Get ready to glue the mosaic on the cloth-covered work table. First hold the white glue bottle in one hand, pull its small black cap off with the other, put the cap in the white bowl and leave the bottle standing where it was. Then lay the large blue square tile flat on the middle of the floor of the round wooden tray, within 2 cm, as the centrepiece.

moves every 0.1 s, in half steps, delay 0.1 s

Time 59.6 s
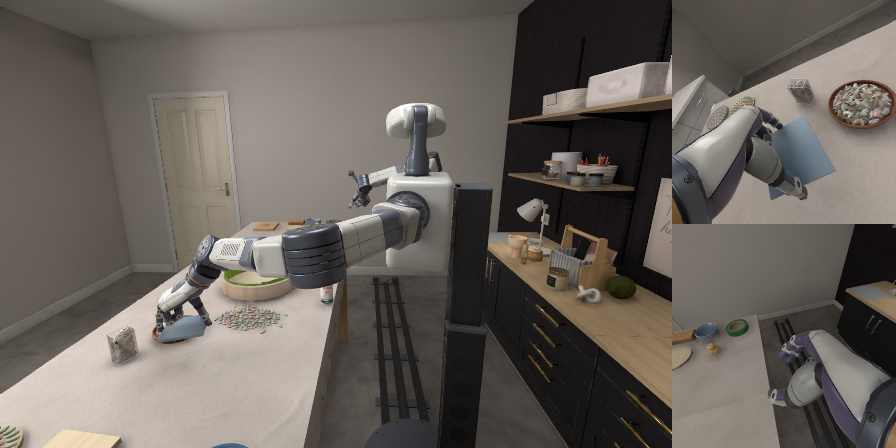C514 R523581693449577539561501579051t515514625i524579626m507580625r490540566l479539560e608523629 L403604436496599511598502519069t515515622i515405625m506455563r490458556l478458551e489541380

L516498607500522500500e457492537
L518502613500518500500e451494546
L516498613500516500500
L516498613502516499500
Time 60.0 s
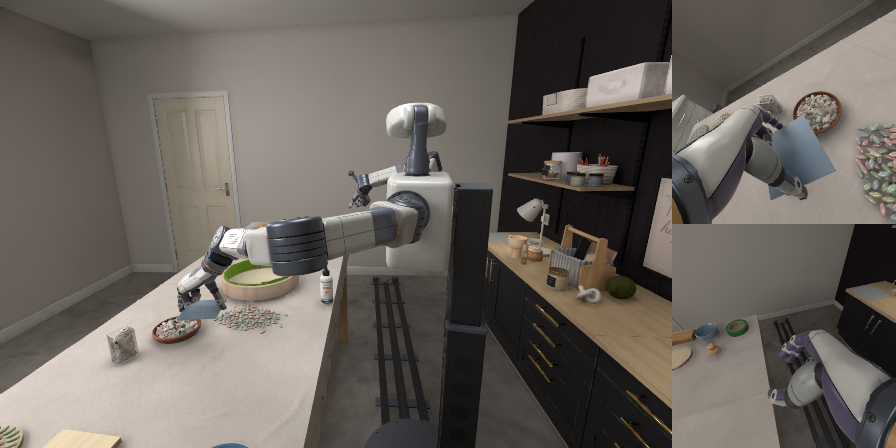C514 R523581693449577539561501579051t515514625i524579626m507580625r490540566l479539560e608523629 L406604457498599512600502504069t515515622i515405625m506455563r490458556l478458551e480540388

L517498615502516499500
L519500614500516500500
L518500613500516500500e453492570
L517498615502516499500e455488575
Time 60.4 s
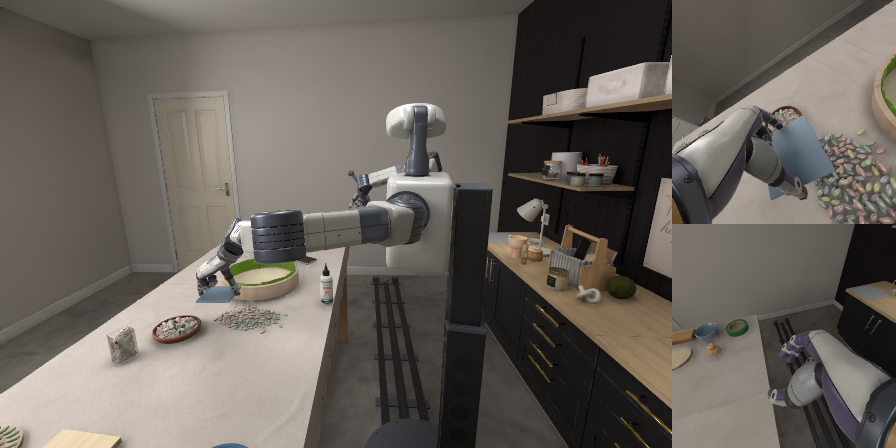C514 R523581693449577539561500579051t515514625i524579626m507580625r490540566l479539560e608523629 L410604480499599512600501494069t515515622i515405625m506455563r490458556l478458551e470539401

L517498615502516499500e459492578
L517498615501516502500
L516498613501518502500
L515498612500518500500
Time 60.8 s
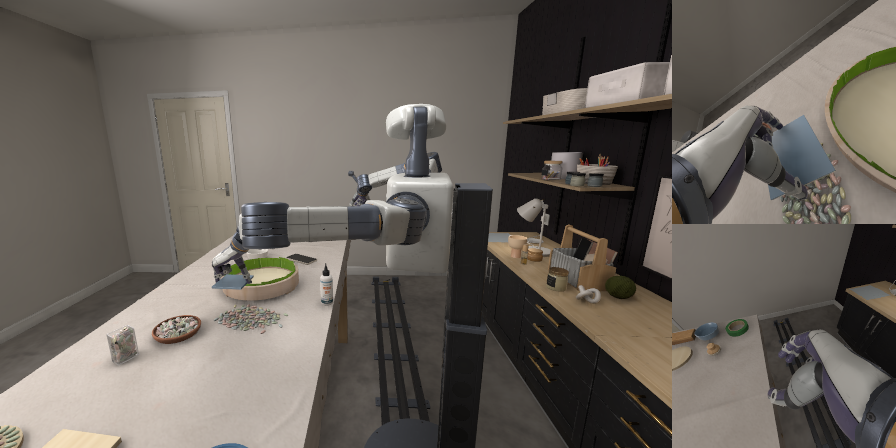C514 R523581693449577539561500579051t515514625i524579626m507580625r490540566l479539560e608523629 L413604503501599512598502482069t515515622i515405625m506455563r490458556l478458551e462538417

L518498613500518500500
L518500613500518500500
L518500613503522501500
L518506613503522501500
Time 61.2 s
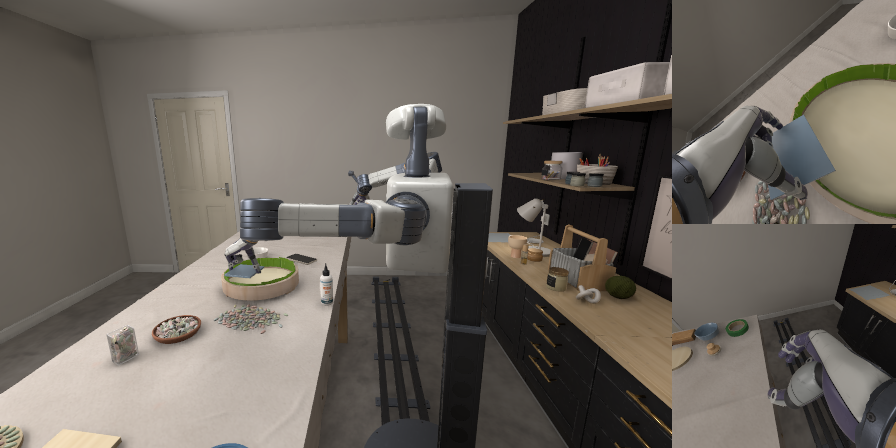C514 R523581693449577539561500579051t515514625i524579626m507580625r490540566l479539560e608523629 L416604525503599512595501470069t515515622i515405625m506455563r490458556l478458551e458539435

L516516609501518502500
L515542596500514500500
L511562583500514500500
L508574556500510500500
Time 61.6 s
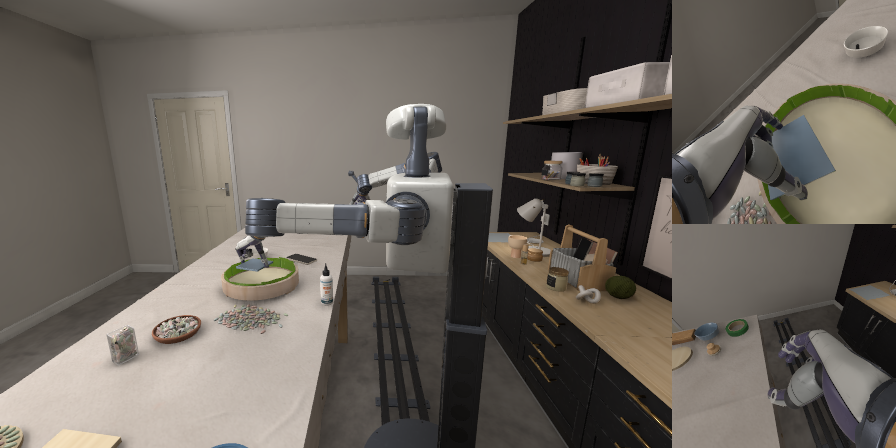C514 R523581693449577539561501579051t515514625i524579626m507580625r490540566l479539560e608523629 L419609546504599512591501458069t515515622i515405625m506455563r490458556l478458551e457545452

L505566531501506502500
L502552510
L500536500
L500520500
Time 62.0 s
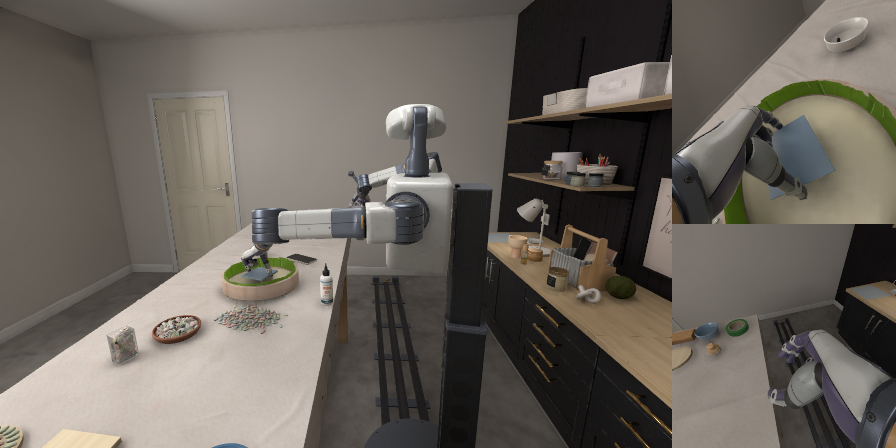C514 R523581693449577539561501579051t515514625i524579626m507580625r490540566l479539560e608523629 L420621552504599511589502455069t515515622i515405625m506455563r490458556l478458551e457550457

hold
L500500500
hold
hold
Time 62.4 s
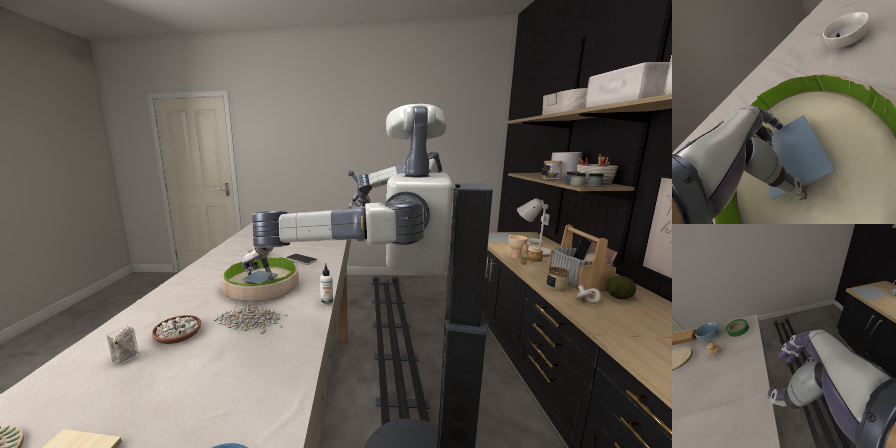C514 R523581693449577539561501579051t515514625i524579626m507580625r490540566l479539560e608523629 L420623552504599512589502455069t515515622i515405625m506455563r490458556l478458551e457552457

hold
Lt501481505r500499499
L500504500
L500508500
L500510500
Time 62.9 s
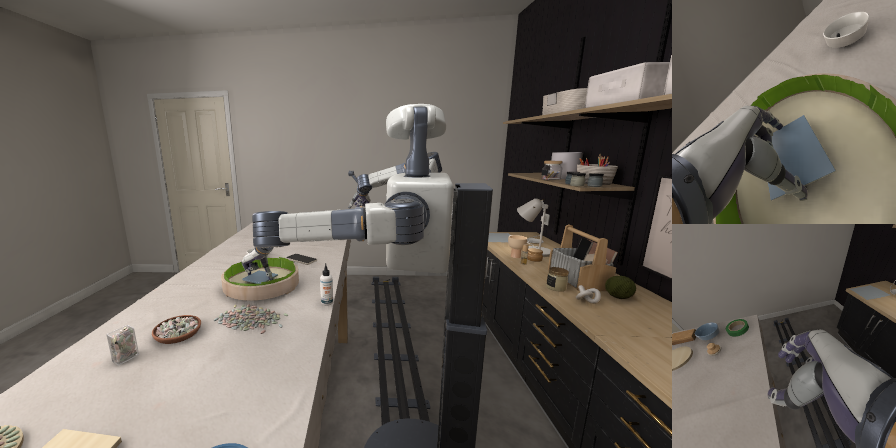C514 R523581693449577539561501579051t515514625i524579626m507580625r490540566l479539560e608523629 L420624552504599512589502455070t515515622i515406625m506455563r490457556l478458550e457552457

L499510503
L499510503
L501510502499502498500
L500508500
